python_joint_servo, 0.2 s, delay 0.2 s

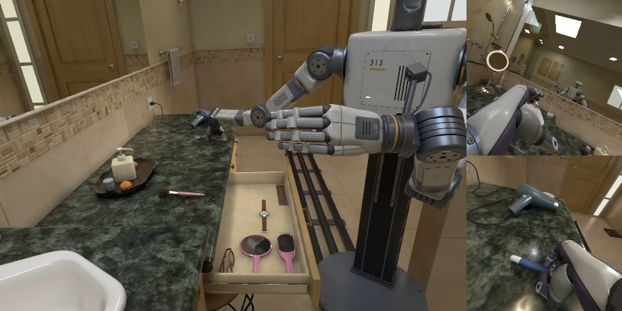R joints -6 46 98 37 -32 -50 87, -54 -922 143, 14 -40 -90, -94 -33 0, 2, tips 18 33 106, 19 57 107, 6 44 72, -10 40 65, -21 39 58. L joints 38 -12 0 94 58 -67 16, 621 -49 550, -3 -96 -26, -89 15 -42, 96, tips 15 12 123, 21 -106 124, 4 -106 125, -13 -107 122, -28 -104 102. Torso joints 697. Base. Camera 1070 184 713, -71 -59 -39, -62 78 -5
right.servo_j([-0.101, 0.800, 1.717, 0.653, -0.557, -0.874, 1.515])
right.gripper.move(0.002)
right.move_thumb(0.018, 0.033, 0.106)
right.move_index(0.019, 0.057, 0.107)
right.move_middle(0.006, 0.044, 0.072)
right.move_ring(-0.010, 0.040, 0.065)
right.move_little(-0.021, 0.039, 0.058)
left.servo_j([0.671, -0.209, 0.006, 1.648, 1.016, -1.174, 0.281])
left.gripper.move(0.096)
left.move_thumb(0.015, 0.012, 0.123)
left.move_index(0.021, -0.106, 0.124)
left.move_middle(0.004, -0.106, 0.125)
left.move_ring(-0.013, -0.107, 0.122)
left.move_little(-0.028, -0.104, 0.102)
torso.move(0.697)
base.move(0.000, 0.000, 0.000)

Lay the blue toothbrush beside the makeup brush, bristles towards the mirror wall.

right.servo_j([-0.091, 0.784, 1.722, 0.757, -0.531, -0.946, 1.454])
right.gripper.move(0.000)
right.move_thumb(0.018, 0.036, 0.105)
right.move_index(0.020, 0.053, 0.106)
right.move_middle(0.006, 0.044, 0.068)
right.move_ring(-0.010, 0.040, 0.061)
right.move_little(-0.020, 0.040, 0.055)
left.servo_j([0.671, -0.209, 0.006, 1.648, 1.017, -1.174, 0.281])
